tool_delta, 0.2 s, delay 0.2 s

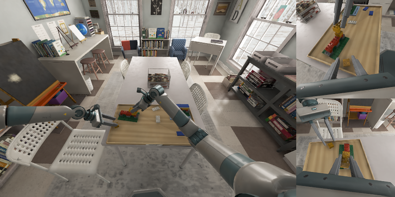R -107 591 515, -61 77 17, 28 0 96, 31. L -240 647 444, 58 77 28, 44 0 -90, 48. Base. Camera 712, 0 68 73, 100 0 0

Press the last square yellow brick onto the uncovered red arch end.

R528506560508501489469 L500500500 B500500500
